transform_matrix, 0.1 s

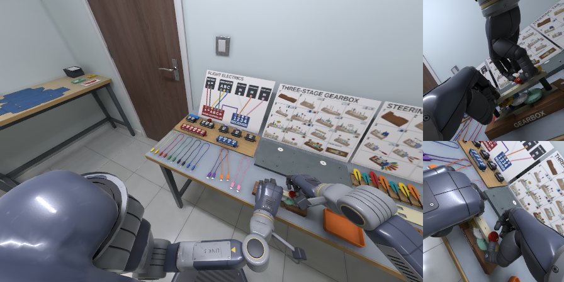R 440 -133 66, 2 2 -100, 87 49 3, 16, tips 17 25 106, 17 69 108, 6 43 74, -10 41 63, -22 39 59. L 435 -64 72, 77 -2 -63, -63 1 -77, 0, tips 21 -44 80, 20 -46 124, 6 -43 74, -10 -40 66, -22 -38 60. Base. Camera 104 34 573, 64 31 -70, 43 -90 0
right matrix: -0.490 0.872 0.023 0.440 0.872 0.489 0.016 -0.133 0.002 0.028 -1.000 0.066; gripper: 0.016; thumb: 0.017 0.025 0.106; index: 0.017 0.069 0.108; middle: 0.006 0.043 0.074; ring: -0.010 0.041 0.063; little: -0.022 0.039 0.059
left matrix: -0.021 -0.634 0.773 0.435 -1.000 0.009 -0.021 -0.064 0.006 -0.774 -0.634 0.072; gripper: 0.000; thumb: 0.021 -0.044 0.080; index: 0.020 -0.046 0.124; middle: 0.006 -0.043 0.074; ring: -0.010 -0.040 0.066; little: -0.022 -0.038 0.060
base: 0.000 0.000 0.000

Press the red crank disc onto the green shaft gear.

right matrix: -0.490 0.872 0.023 0.440 0.872 0.489 0.016 -0.135 0.003 0.028 -1.000 0.072; gripper: 0.034; thumb: 0.015 0.011 0.115; index: 0.015 0.086 0.119; ring: -0.010 0.041 0.065; little: -0.021 0.039 0.059
left matrix: -0.021 -0.644 0.765 0.436 -1.000 0.015 -0.015 -0.065 -0.002 -0.765 -0.644 0.070; thumb: 0.021 -0.044 0.081; index: 0.020 -0.034 0.118; middle: 0.006 -0.043 0.075; ring: -0.010 -0.041 0.066; little: -0.022 -0.039 0.061
